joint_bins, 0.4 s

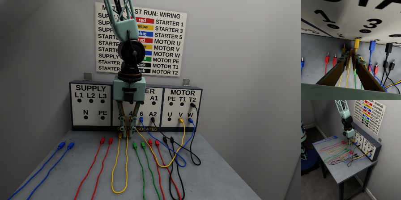R joints 31 50 108 22 18 -76, 713 -364 35, 13 6 -99, 41 -91 0, 12. Torso joints 201. Base. Camera 155 -617 337, 93 27 -24, 29 -95 7

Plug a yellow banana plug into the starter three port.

127 120 138 130 126 126 0 128 128 128 128
